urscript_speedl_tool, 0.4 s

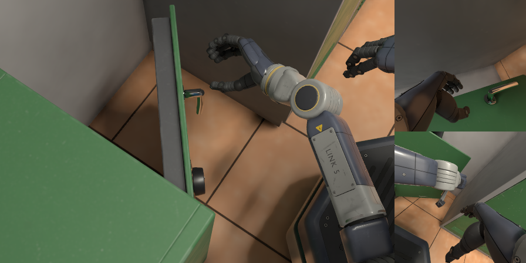R 326 730 371, 0 100 0, -83 0 56, 96, tips 15 -12 123, 21 106 124, 4 106 125, -13 107 122, -28 104 102. L 43 810 446, -83 55 7, -8 0 -100, 46, tips 15 -16 124, 21 -77 125, 4 -77 126, -12 -78 122, -27 -80 109. Camera 1187, 0 93 36, 100 0 0

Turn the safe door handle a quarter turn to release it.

speedl(in_tool([0.000, 0.001, 0.083, 0.00, 0.00, 0.00]), a=5) # right
rq_move(0) # right
set_thumb([0.000, 0.000, 0.000]) # right
set_index([0.000, 0.000, 0.000]) # right
set_middle([0.000, 0.000, 0.000]) # right
set_ring([0.000, 0.000, 0.000]) # right
set_little([0.000, 0.000, 0.000]) # right
speedl(in_tool([0.070, 0.000, 0.046, 0.00, 0.00, 0.00]), a=5) # left
rq_move(133) # left
set_thumb([0.000, 0.000, 0.000]) # left
set_index([0.000, 0.000, 0.000]) # left
set_middle([0.000, 0.000, 0.000]) # left
set_ring([0.000, 0.000, 0.000]) # left
set_little([0.000, 0.000, 0.000]) # left
